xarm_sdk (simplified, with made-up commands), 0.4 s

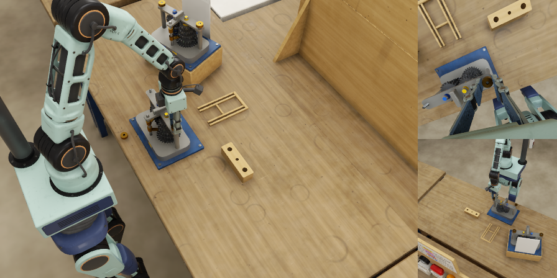R 382 80 173, 0 0 -100, -14 -99 0, 26. Base. Camera 46 -723 1301, 29 50 -81, 87 -50 0
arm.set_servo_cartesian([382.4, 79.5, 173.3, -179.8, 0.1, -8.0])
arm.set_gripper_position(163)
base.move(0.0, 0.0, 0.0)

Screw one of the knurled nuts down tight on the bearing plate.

arm.set_servo_cartesian([380.0, 79.1, 172.3, -180.5, 0.5, -63.1])
arm.set_gripper_position(0)
base.move(-0.1, 0.1, 0.0)
